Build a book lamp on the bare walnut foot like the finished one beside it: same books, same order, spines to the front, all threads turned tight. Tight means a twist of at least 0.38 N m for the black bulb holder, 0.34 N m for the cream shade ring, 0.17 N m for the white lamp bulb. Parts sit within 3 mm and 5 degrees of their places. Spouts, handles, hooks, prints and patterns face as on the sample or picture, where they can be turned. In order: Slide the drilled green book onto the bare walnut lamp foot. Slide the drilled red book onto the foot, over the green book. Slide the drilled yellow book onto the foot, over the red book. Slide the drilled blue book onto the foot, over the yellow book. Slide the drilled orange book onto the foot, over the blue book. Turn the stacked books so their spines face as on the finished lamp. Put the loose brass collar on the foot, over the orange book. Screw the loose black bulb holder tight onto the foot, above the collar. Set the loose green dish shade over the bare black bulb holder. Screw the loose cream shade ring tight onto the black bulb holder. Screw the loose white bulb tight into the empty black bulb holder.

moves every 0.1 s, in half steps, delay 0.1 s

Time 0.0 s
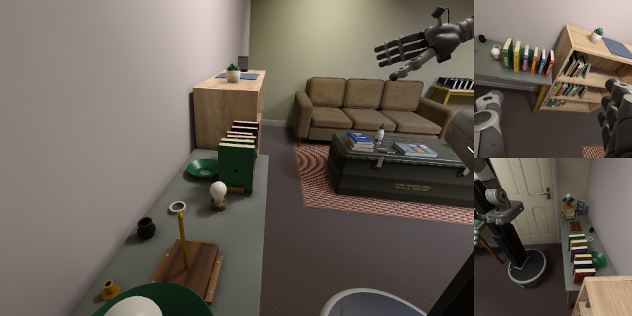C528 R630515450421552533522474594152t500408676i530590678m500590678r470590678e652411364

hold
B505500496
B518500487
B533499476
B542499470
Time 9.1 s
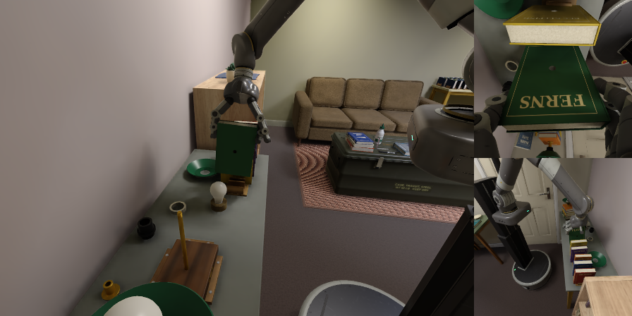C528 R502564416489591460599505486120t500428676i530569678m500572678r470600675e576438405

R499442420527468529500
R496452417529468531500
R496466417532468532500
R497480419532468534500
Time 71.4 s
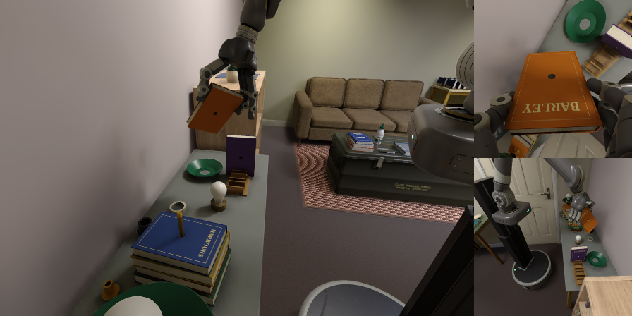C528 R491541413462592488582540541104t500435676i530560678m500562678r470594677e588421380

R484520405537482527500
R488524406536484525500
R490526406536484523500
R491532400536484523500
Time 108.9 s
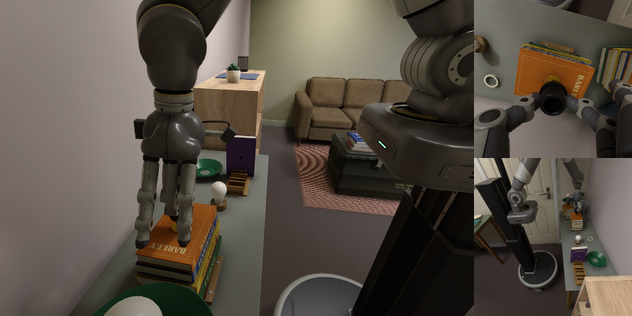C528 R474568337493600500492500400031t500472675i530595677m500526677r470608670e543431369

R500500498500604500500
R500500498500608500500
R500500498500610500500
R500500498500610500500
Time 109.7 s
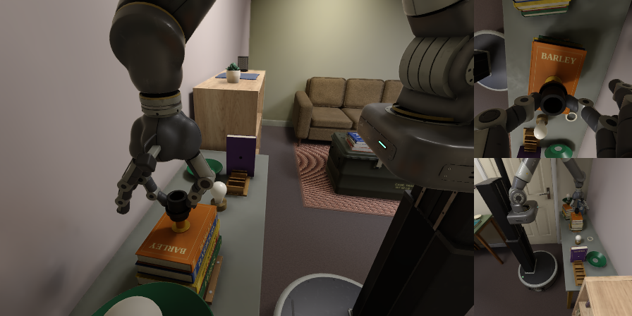C528 R473569337502600506402500519031t500472675i530595677m500526677r470608670e543432351

R498500500500610500500
R498500500500610500500
R498500502500610500500
R500500502498610500500
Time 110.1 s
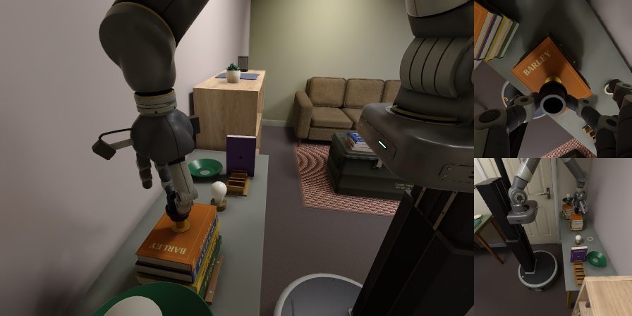C528 R473569337506600503450500587031t500472675i530595677m500526677r470608670e543434345

R500500502498610500500
R500500502500610500500
R500500502500608500500
R500500502498600500500
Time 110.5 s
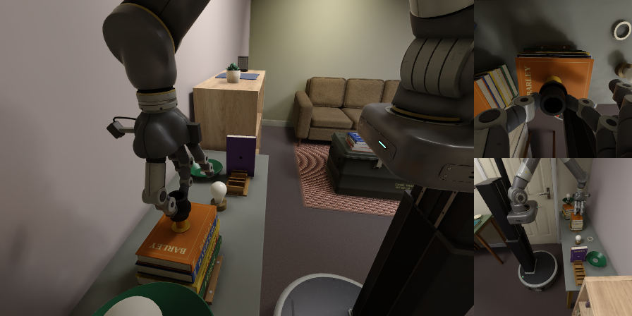C528 R473569337506600498533500594031t500472675i530595677m500526677r470608670e544435340

R500500502498588500500t500522492m500466486
R500500502500566500500t500509497m500486496
R500500502500540500500t500499500m500501500
R500500500500506500500t500498500m500502500
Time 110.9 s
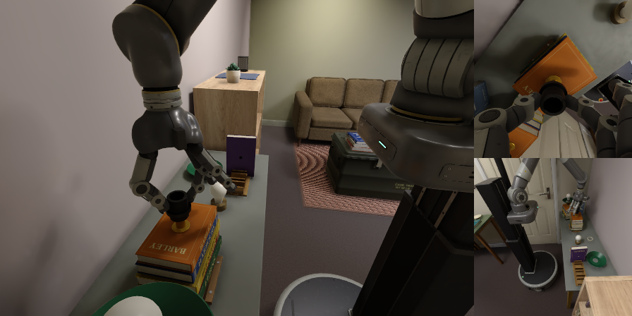C528 R473569337503600494584500554032t500471675i530595677m500527677r470608670e546435335

R500500500500472502500t500497500m500502500
R500502500500434502500t500497500m500502500
R502500500502402502500m500502500
R500500500503390503500t500498500
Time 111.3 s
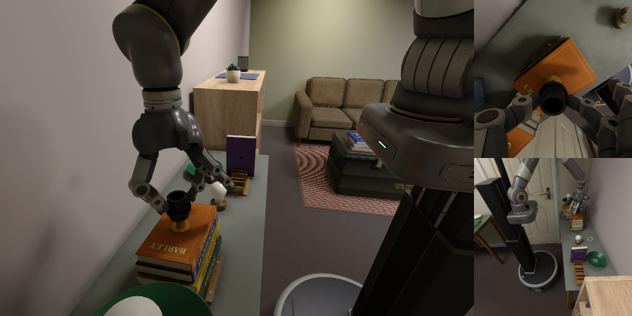C528 R473569337503600495573501569038t500468675i530595677m500530678r470608670e545435336

R500500498501388504500t500499500i500505497r500503498
R502498498501388504500t500499500i500517491m500501500r500508494
R500498500501388504500t500499500i500517491m500501500r500511492
R500500500499390504500i500516490r500510492
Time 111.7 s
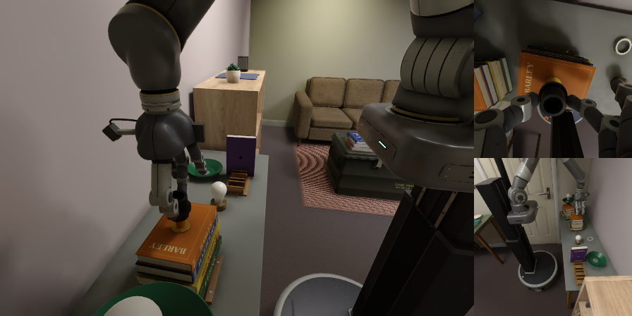C528 R473569337503600500495500600041t500467675i530601674m500531678r470610669e545433342

R502500500499390504500t500499500i500513490m500501500r500506495
R502500500498388502500i500511491r500505496
R500500500498388500500i500509493r500505496
R500500502500390500500
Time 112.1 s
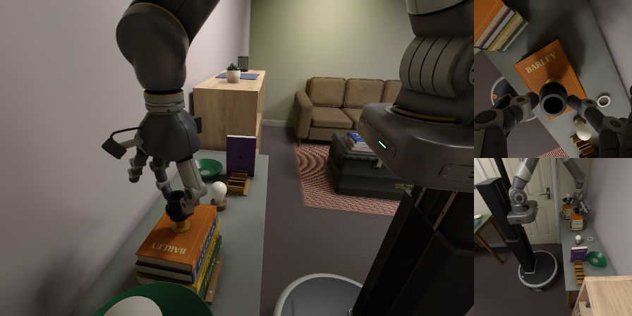C528 R474569337500600500420499560043t500466675i530620661m500532678r470616664e544431350

R500500502500390500500r500505495
R502500500500388500500r500505496
R500500500500388500500r500505496
R500500502502388500500
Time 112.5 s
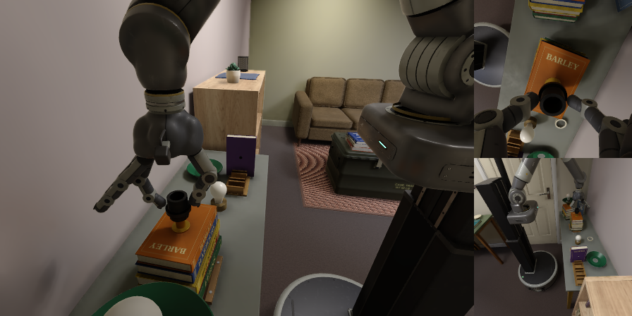C528 R473569337499600500402499478044t500466675i530625657m500532678r470620661e542432358

R500500502502390500500r500503497
R502500500500392500500
R500500500500392500500
R500500502500394500500
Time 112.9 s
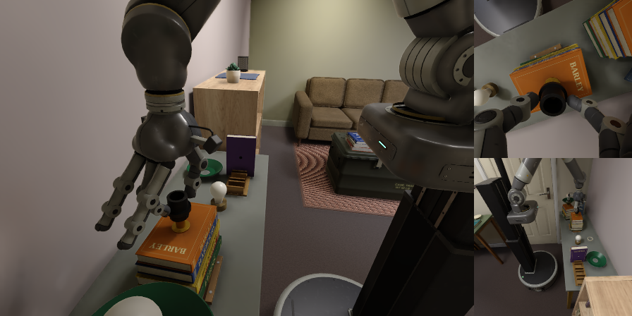C528 R474569337499600500453500412044t500466675i530625657m500532678r470625657e541433366

R500500500500394500500
R500500500502394500500
R500500500502394500500
R500500500500394500500
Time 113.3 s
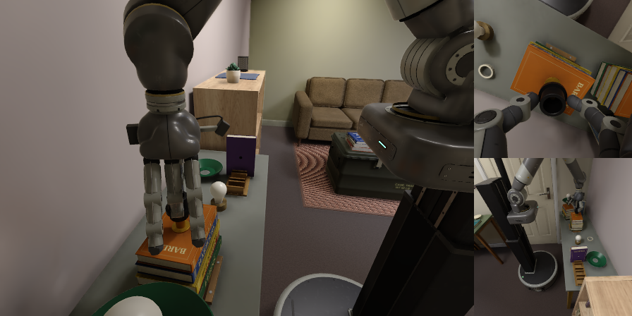C528 R474569337499600500533500406044t500466675i530625657m500532678r470625657e539434373

R500500502500394500500
R500500502500400500500
R500500500500408500500
R500500500500426500500t500508500m500492500
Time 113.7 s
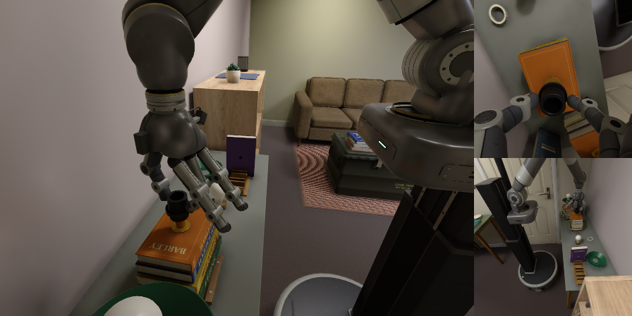C528 R474569337499600500591501459044t500466675i530625657m500532678r470625657e537437380

R500500500500450500500t500511500m500489500
R500500500500472500500t500504500m500497500
Rt500506498i500499501m500490497r500497502
Rt500516494i500495504m500474489r500493506
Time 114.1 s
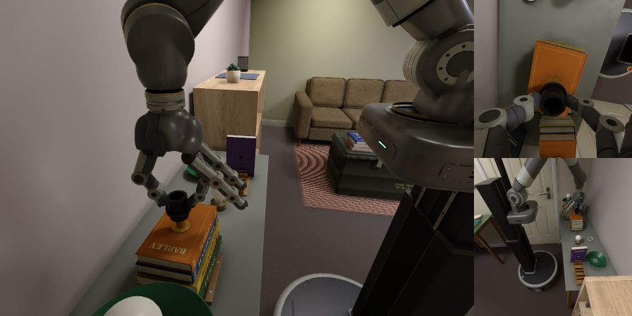C528 R473568337499600500600501500035t500470676i530625657m500528679r470625657e537439384

R502500500500500500500t500526489i500492507m500460481r500493506
Rt500526489i500493506m500461481r500492506
Rt500528489i500492506m500459481r500492506
R500500500500516500500i500491506m500459480r500492506
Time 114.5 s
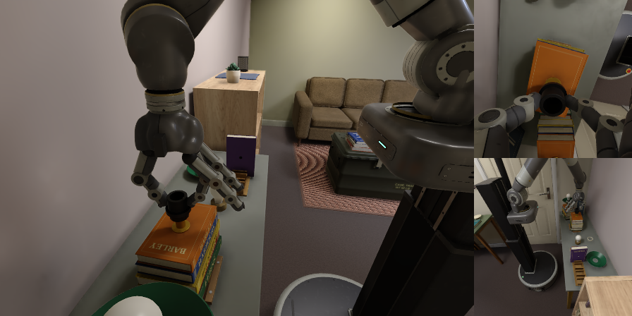C528 R474569337500600500600500501032t500471675i530618663m500526677r470617663e536439384

R502500500500546500500i500493505r500492505
R502500498500574502500i500492505r500492505
R502500498500594502500i500492505r500492505
R502500498500604500500r500492505
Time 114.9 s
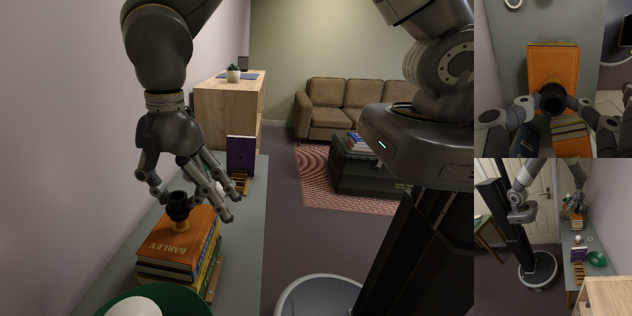C528 R474569337500600500595500469032t500471675i530609669m500527677r470607670e537438381

R500500498500606500500i500495503r500492504
R500500498500606502500
R500500498500606502500
R500500498500606500500i500498501r500497501
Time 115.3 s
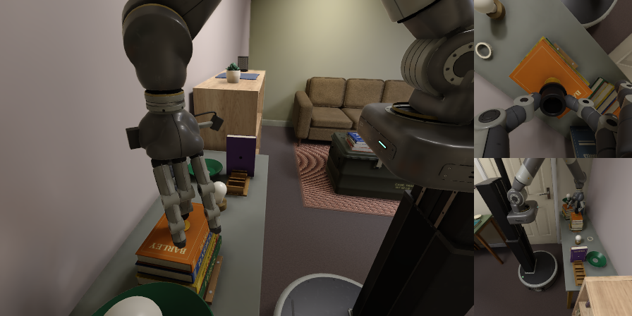C528 R474569337500600499543500410032t500471675i530602674m500527677r470598675e539435374

R500500500500608500500
R500500500502610500500
R500500498502610500500
R498500500500610500500
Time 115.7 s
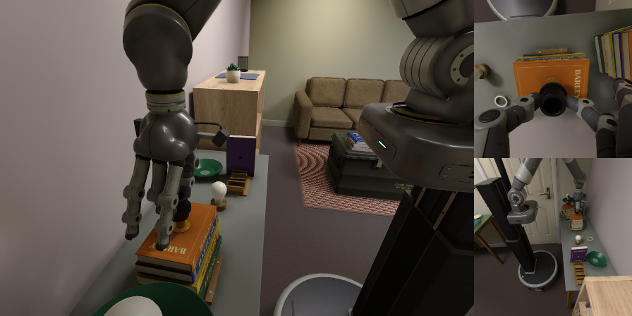C528 R474569337500600500461499408032t500472675i530600675m500527677r470595676e540433367

R498500500500612500500
R498500500500612500500
R498500500500610500500
R498500500500610498500
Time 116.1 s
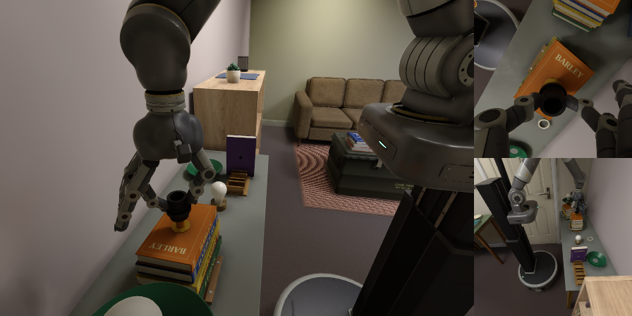C528 R474569337499600500405499470032t500472675i530600675m500526677r470595676e542432359

R498500502500610498500
R500500502500610500500
R500500502500610500500
R500500502500612500500
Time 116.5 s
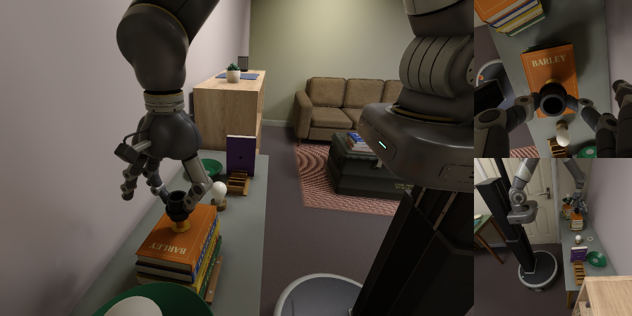C528 R473569337500600500415500552031t500472675i530600675m500526677r470595676e544431351

R500500502500612500500
R500500502500610500500
R500500502500610500500
R502500502498610500500e506504470
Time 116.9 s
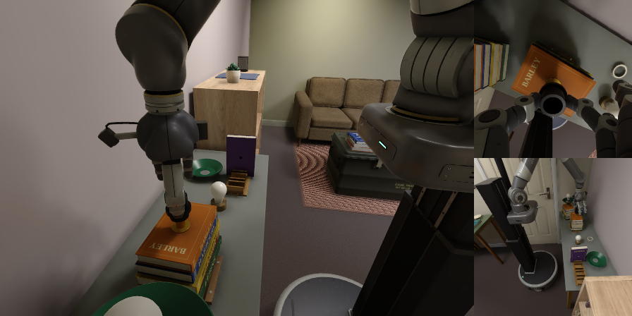C528 R473569337499600500484500599031t500472675i530600675m500526677r470595676e546432343

R502500502498612500500
R502500502500608500500
R502500500500596500500
R502500500498580500500t500518494i500499500m500472490
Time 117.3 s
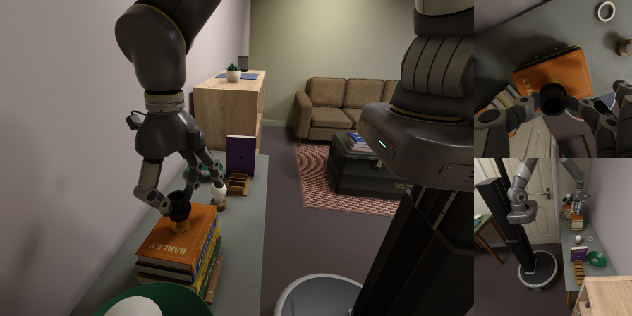C528 R473569337500600500564500577031t500471675i530600675m500526677r470595676e547434334

R502500500498558500500t500504499i500499500m500493498
R500500500500530500500t500499500i500501500m500501500
R500500500500496500500t500498500i500501500m500502500
R500500500500462500500t500497500m500503500
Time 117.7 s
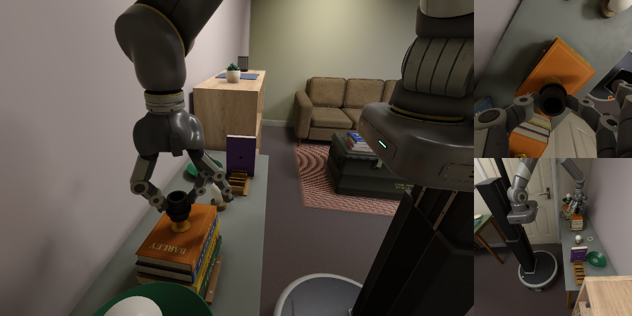C528 R473569337500600500591500541034t500470676i530599675m500528678r470595676e548435330

R500500500500422500500t500497500
R500500500500396502500m500502500
R500500500500390500500
R500500500500388500500t500499500i500511493m500501500r500513493
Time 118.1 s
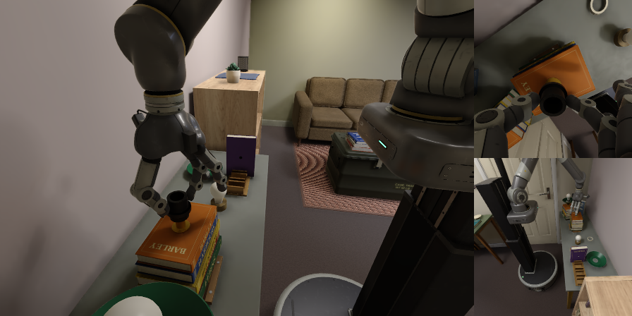C528 R473569337499600500558500582040t500467676i530600675m500530678r470595676e547434335

R500500500500388500500t500499500i500518488m500501500r500520489
R500498500500388500500t500499500i500518488m500502500r500520488
R500498500500388500500t500499500i500513490r500517488
R500500500500390500500i500508493r500511492
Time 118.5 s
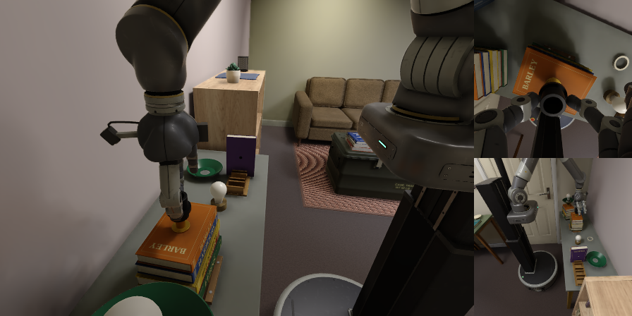C528 R473569337499600500474500597042t500466676i530615665m500532678r470613666e545432344

R500500500500388500500i500505495r500507494
R502500500500388500500i500504497
R502500500500390500500r500502498
R500500500500390500500
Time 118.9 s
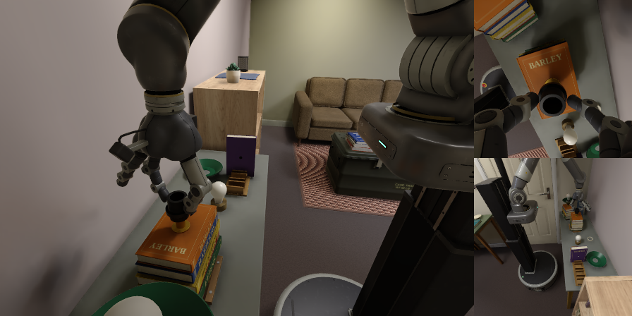C528 R473569337499600500410499543044t500466676i530624658m500533678r470623658e544431352

R500500502502388500500
R500500502502388500500
R502500500500388498500
R500500500500390498500
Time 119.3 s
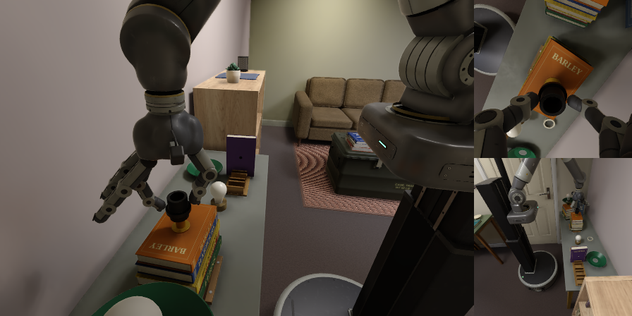C528 R473569337499600500409499459044t500466676i530625657m500533678r470624657e542432360

R500500502500392500500
R500500502500394500500
R500500500500394500500
R500500500500394500500
